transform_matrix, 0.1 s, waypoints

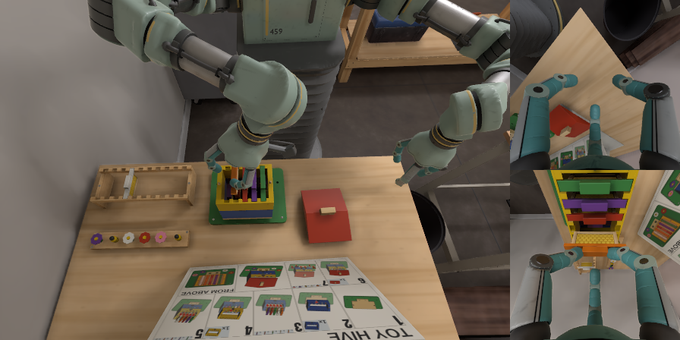R 527 -173 222, 0 -38 -92, 86 -47 19, 37, tips 0 -29 147, 24 15 147, -20 11 145. L 487 289 104, 0 0 -100, 21 98 0, 59, tips 0 38 146, 33 -19 147, -33 -19 147. Base. Camera 781 -106 705, -46 -1 -89, 3 100 -3
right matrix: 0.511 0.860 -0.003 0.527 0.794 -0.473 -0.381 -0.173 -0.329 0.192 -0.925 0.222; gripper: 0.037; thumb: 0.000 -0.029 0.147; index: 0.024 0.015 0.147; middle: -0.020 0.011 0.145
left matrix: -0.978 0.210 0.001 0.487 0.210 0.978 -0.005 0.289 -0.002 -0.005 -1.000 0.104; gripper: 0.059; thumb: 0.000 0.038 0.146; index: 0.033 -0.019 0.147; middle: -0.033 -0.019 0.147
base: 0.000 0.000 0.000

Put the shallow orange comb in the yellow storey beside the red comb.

right matrix: 0.502 0.865 -0.006 0.527 0.800 -0.467 -0.376 -0.173 -0.328 0.184 -0.926 0.198; gripper: 0.021; thumb: 0.000 -0.024 0.146; index: 0.020 0.009 0.145; middle: -0.020 0.012 0.145
left matrix: -0.977 0.215 0.003 0.488 0.215 0.977 -0.004 0.289 -0.004 -0.003 -1.000 0.104; gripper: 0.060; index: 0.033 -0.019 0.146; middle: -0.033 -0.019 0.146
